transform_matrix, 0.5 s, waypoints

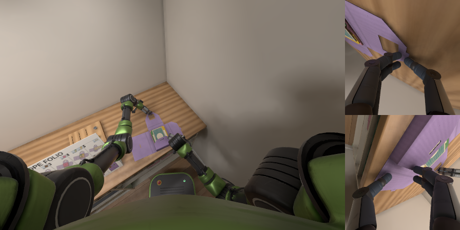R 411 -32 854, 55 30 -78, 26 83 50, 45, tips 0 -32 145, 12 31 147, -12 30 147. L 662 162 841, -13 -63 -77, 84 35 -43, 5, tips 0 12 146, 12 -10 146, -12 -10 146. Base. Camera 102 -3 1667, 53 -3 -85, -6 -100 0
right matrix: -0.796 0.261 0.546 0.411 0.477 0.826 0.302 -0.032 -0.372 0.500 -0.782 0.854; gripper: 0.045; thumb: 0.000 -0.032 0.145; index: 0.012 0.031 0.147; middle: -0.012 0.030 0.147
left matrix: -0.534 0.835 -0.132 0.662 0.696 0.345 -0.629 0.162 -0.480 -0.428 -0.766 0.841; gripper: 0.005; thumb: 0.000 0.012 0.146; index: 0.012 -0.010 0.146; middle: -0.012 -0.010 0.146
base: 0.000 0.000 0.000

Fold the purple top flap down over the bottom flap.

right matrix: -0.798 0.262 0.542 0.410 0.482 0.817 0.315 -0.033 -0.361 0.513 -0.779 0.851; gripper: 0.054; thumb: 0.000 -0.040 0.147; middle: -0.012 0.031 0.147
left matrix: -0.399 0.913 0.084 0.652 0.752 0.379 -0.540 0.157 -0.525 -0.152 -0.838 0.844; gripper: 0.004; thumb: 0.000 0.011 0.146; index: 0.012 -0.011 0.147; middle: -0.012 -0.011 0.146
